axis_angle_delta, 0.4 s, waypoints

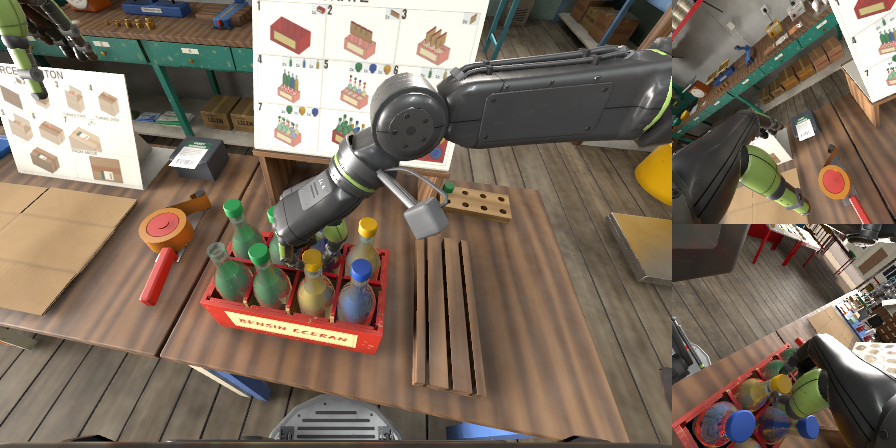R 306 35 256, 1 1 -100, -25 97 0, 14, tips 15 26 124, 15 65 126, 6 45 63, -10 43 56, -22 42 51. L 522 388 416, 0 0 -100, -100 -1 0, 96, tips 15 12 123, 21 -106 124, 4 -106 125, -13 -107 122, -28 -104 102. Base. Head 0 52. Camera 99 2 600, 62 0 -79, 0 -100 0

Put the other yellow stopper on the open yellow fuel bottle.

right position: 0.0 0.0 0.6; rotation: -0.34 0.60 -0.72 0.7; gripper: 2.1; thumb: 0.0 -0.2 0.0; index: 0.0 0.5 0.0; middle: 0.0 -0.1 0.7; ring: 0.0 -0.2 0.6; little: 0.0 -0.2 0.5
left position: 0.0 -0.1 0.0; rotation: 0.54 -0.24 -0.81 0.4
base: 0.0 0.0 0.0
head: -0.1 -0.1
